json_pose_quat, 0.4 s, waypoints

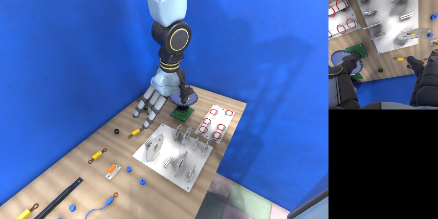R 590 18 183, 9 -3 -100, -7 100 -4, 130, tips 0 -78 176, 30 121 160, 0 76 179, -30 124 157. Camera 184 282 597, 64 -39 -66, -53 -85 -1
{"arm": {"position": [0.590, 0.018, 0.183], "rotation": [0.043, -0.038, 0.998, -0.019], "gripper": 0.130, "thumb": [0.000, -0.078, 0.176], "index": [0.030, 0.121, 0.160], "middle": [0.000, 0.076, 0.179], "ring": [-0.030, 0.124, 0.157]}}

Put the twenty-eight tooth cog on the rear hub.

{"arm": {"position": [0.530, 0.109, 0.165], "rotation": [0.062, -0.203, 0.976, -0.040], "gripper": 0.133, "thumb": [0.000, -0.080, 0.176], "index": [0.030, 0.126, 0.156], "middle": [0.000, 0.077, 0.178]}}
